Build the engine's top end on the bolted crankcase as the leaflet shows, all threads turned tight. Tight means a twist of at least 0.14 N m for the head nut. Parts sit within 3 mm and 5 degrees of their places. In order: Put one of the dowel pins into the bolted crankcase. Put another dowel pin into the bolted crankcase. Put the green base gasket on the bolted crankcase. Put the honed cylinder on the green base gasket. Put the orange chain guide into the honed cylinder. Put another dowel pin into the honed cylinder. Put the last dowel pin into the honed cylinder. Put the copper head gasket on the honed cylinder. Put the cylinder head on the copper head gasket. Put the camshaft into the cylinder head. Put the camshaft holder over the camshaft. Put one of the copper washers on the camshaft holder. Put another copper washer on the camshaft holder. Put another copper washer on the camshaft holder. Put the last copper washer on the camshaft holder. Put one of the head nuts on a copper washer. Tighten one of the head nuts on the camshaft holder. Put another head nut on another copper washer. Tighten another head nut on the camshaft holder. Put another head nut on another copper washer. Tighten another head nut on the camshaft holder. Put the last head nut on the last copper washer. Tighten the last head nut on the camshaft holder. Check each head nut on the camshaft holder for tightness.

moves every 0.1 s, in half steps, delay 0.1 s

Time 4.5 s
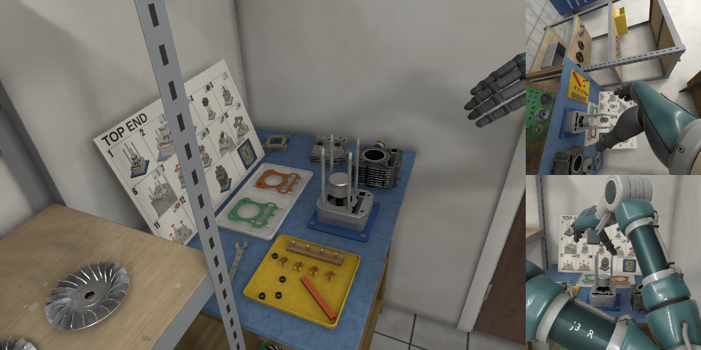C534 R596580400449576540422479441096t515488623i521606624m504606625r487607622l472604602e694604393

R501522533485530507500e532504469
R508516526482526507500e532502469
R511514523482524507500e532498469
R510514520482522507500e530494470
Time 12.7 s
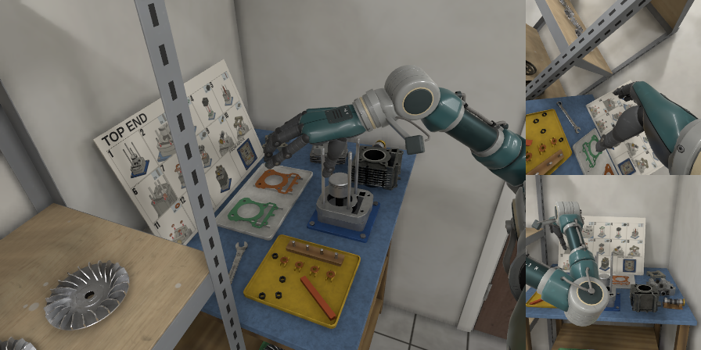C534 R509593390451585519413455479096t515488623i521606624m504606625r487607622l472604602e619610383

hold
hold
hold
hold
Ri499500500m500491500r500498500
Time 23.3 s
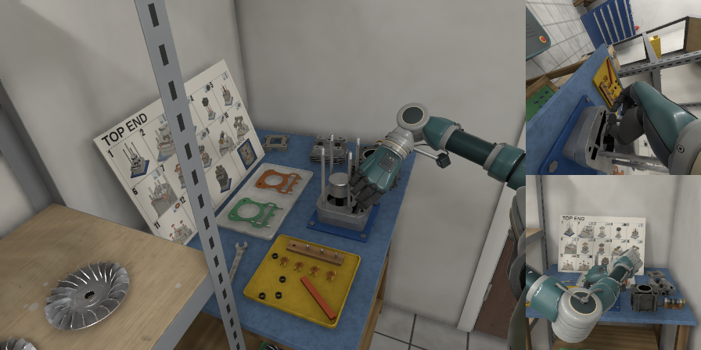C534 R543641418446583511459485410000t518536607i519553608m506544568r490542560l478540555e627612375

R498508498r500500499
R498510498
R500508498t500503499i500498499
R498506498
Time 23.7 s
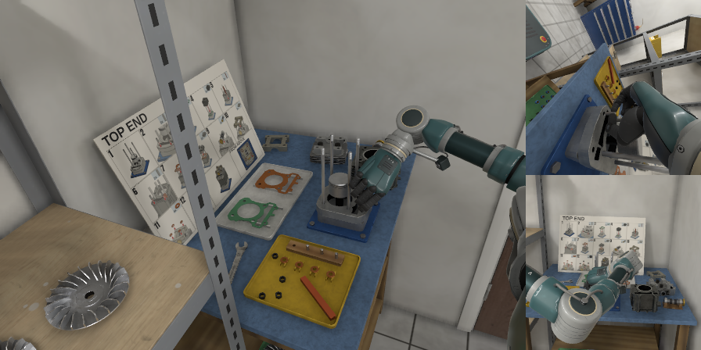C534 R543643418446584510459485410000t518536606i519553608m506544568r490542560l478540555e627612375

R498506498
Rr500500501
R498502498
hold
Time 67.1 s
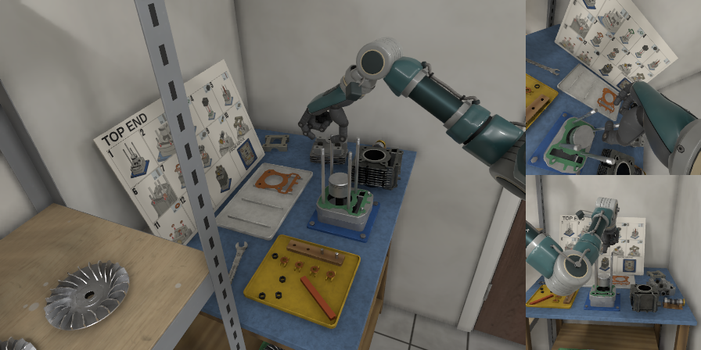C534 R526607437497600504412496547027t518519614i516578618m506544585r491540566l478539560e604595376

Ri503512501m501546522
Rt498490499i504506499m501529503
Rt499496499m501514499
hold
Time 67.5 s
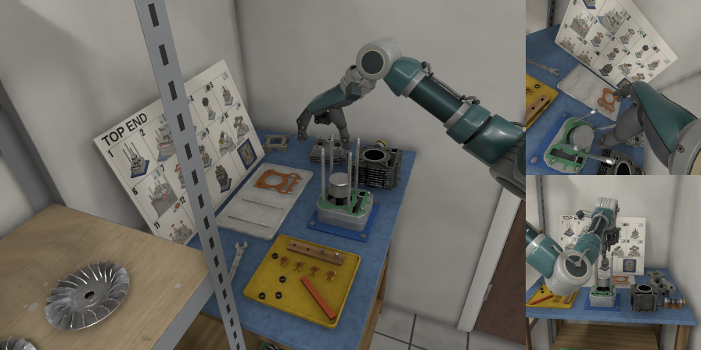C534 R526607437497600504412496547094t516491624i520603625m506596626r491540566l478539560e604595376

hold
R514478492t499504501i501496501m500493500
R532462491t500510501i501490501m500488500
R561458499t500511501i500488501m500488500
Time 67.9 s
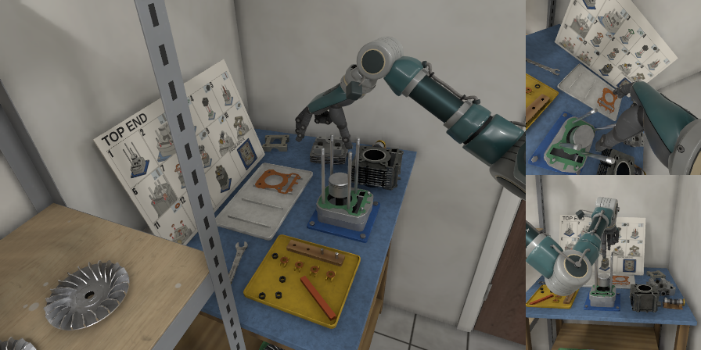C534 R527605436497600504412496547096t515489623i523605625m506605625r491540566l478539560e605595376

R588470509t500512500i500488500m500488500
R597498525502500502500t500503500i500499500m500498500
R595528537505498507500t500517501i500492501m500491500r499500498l501500498
R588548544507498516500t500503500i500496500m500497500r499500500l501500500
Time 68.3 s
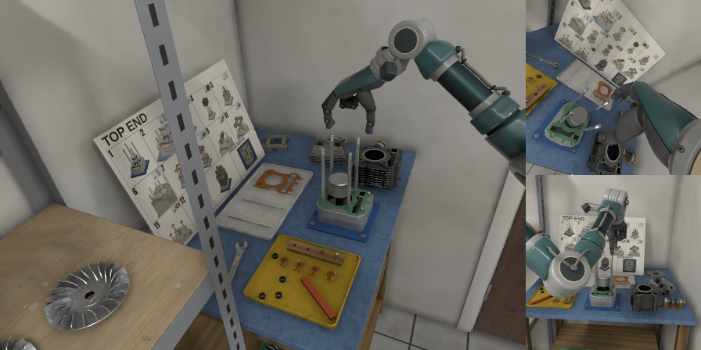C534 R543600439496600505412494547073t515502624i524591626m506590625r491540566l478539560e612594373

R583558547510500524500t500510500m500494500l501500500
R579564548512500526500t501522496i499489499m500489498r500501498l500501498
R575568548514500527500t500499500i500500499m500499500r500500501l500500501
R569572549514500527500t499491500i500502500m500504501l500500501
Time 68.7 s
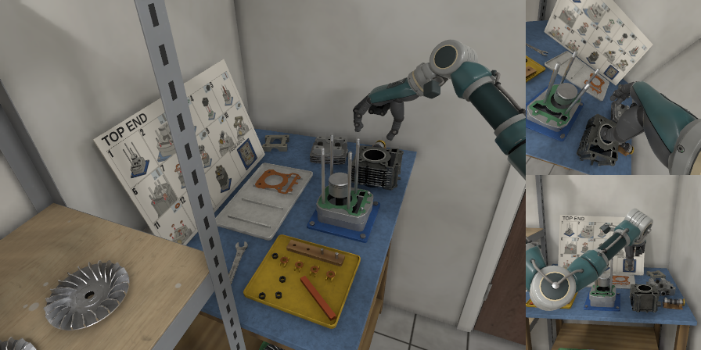C534 R561612450480597511414477545054t516516625i523585626m506583625r490540565l479539559e614601364

R565574548514500525500m500507501r500500502
R552564540511498520500
R538548529509498516500
R522526516506500509500
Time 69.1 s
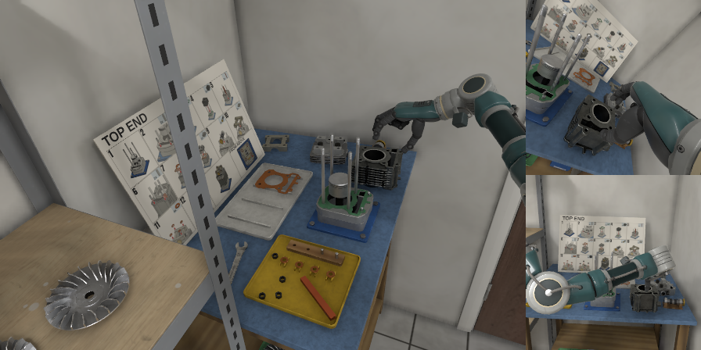C534 R573626460464591519419459543064t515508625i524587626m506587626r490540566l479539560e610603363

R509512506
hold
hold
R500498498
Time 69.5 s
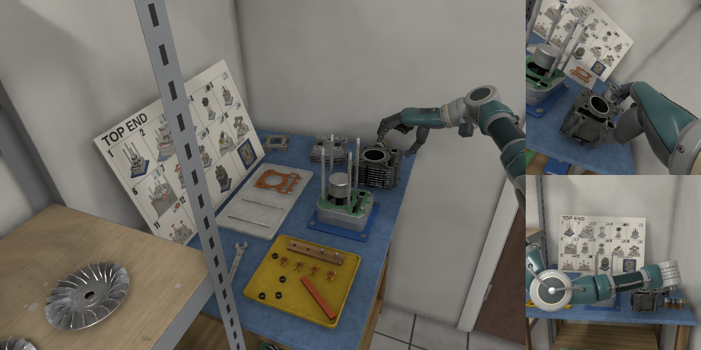C534 R576631463458588522422453541065t515507625i524587626m506587625r490540566l479539560e609603365

R500498498500500500500
hold
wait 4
R493506484
R487512471
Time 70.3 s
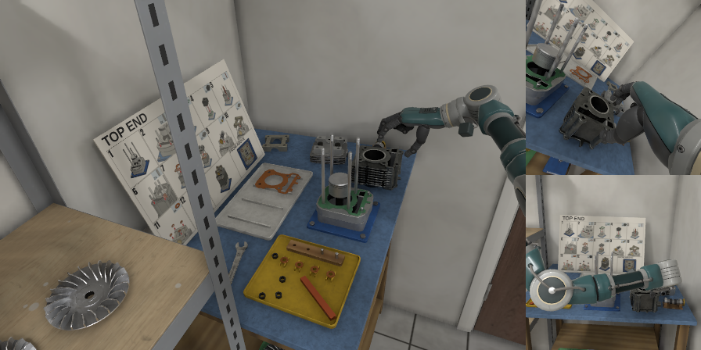C534 R576631463458588522422453541065t515507625i524587626m506587625r490540566l479539560e609603365

R489512472500502500500
R493506481
R496506489
R497508495
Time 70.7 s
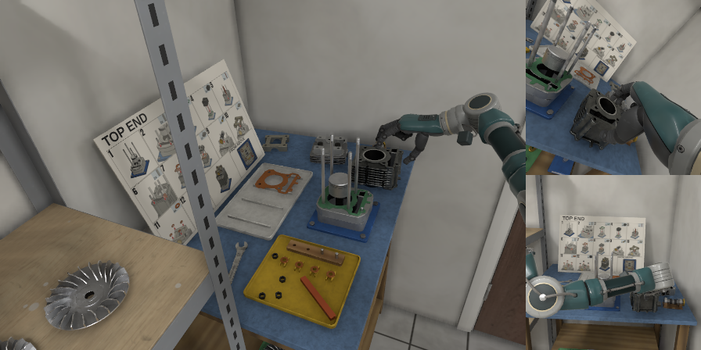C534 R574633459459588522422453542065t515507625i524587626m506587625r490540566l479539560e609606360

R498518498
R500526498
R500528498
R498526498
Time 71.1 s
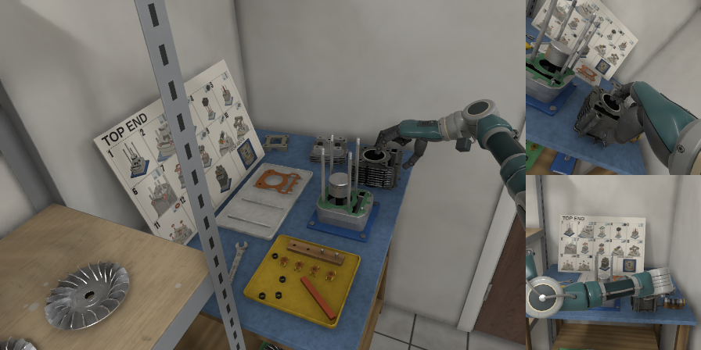C534 R574638459459588522422453542065t515507625i524587626m506587625r490540566l479539560e608607360

R498516498
hold
hold
hold
Rt500504500i500496500m500495500
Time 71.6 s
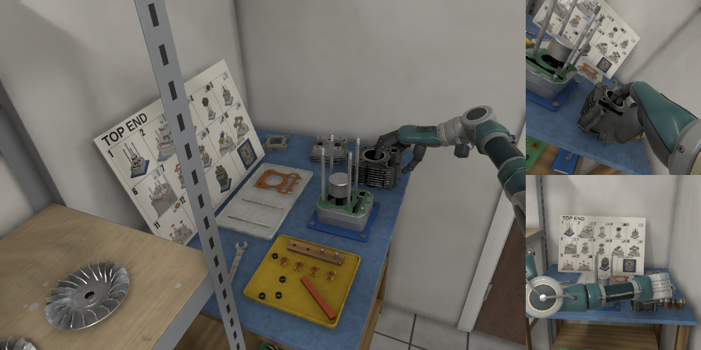C534 R574641459459588522422453542065t515507625i524587626m506587625r490540566l479539560e607607360

hold
Ri500496500m500495500
Rt500504500i500496500m500495500
Ri500495500m500495500
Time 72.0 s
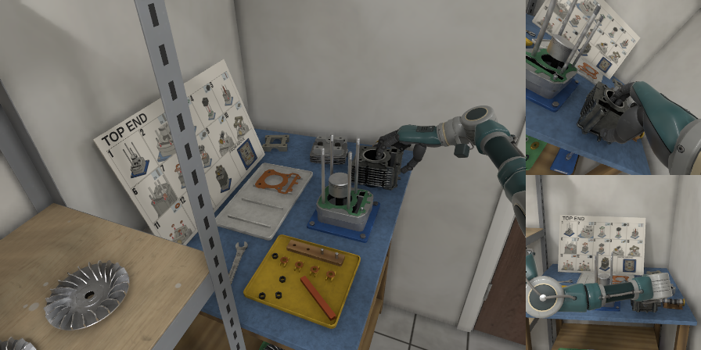C534 R574641459459588522422453542057t515510625i523583626m506582625r490540566l479539560e607607360

Rt500504500i500495500m500495500
Rt500504500i500495500m500495500
Rt500504500i500495500m500495500
Rt500504500i500499500m500500499
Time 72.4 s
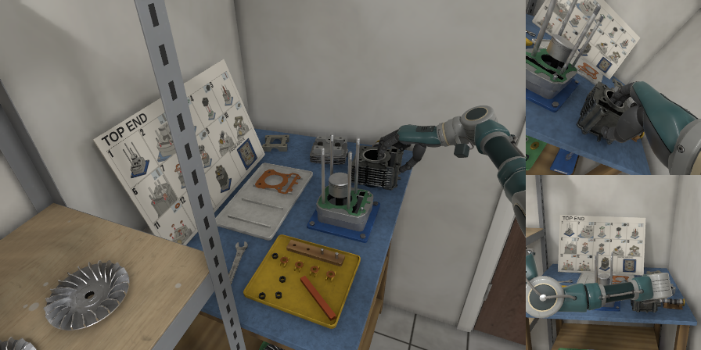C534 R574641459459588522422453542048t515514625i523578626m506577626r490540566l479539560e607607360

Rt500504500i500501500m500501500
Rt500505500
Rt500505500
Rt500505500
Rt500501500i500499500
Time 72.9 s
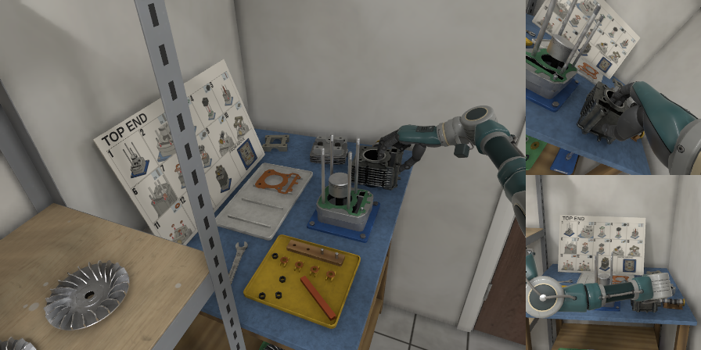C534 R574641459459588522422453542043t515520625i523579626m506578626r490540566l479539560e607607360

Rt501515497i500492499m500492498r500500499l500500499
Rt502529491i499484497m499485495r500500497l500500497
Rt503539484i498479495m499480493l501500497
Rt502531489i499484497m499484495r500500497
R498494498t502525492i499487498m500486496r500500497l501501498
R498488498l501500498
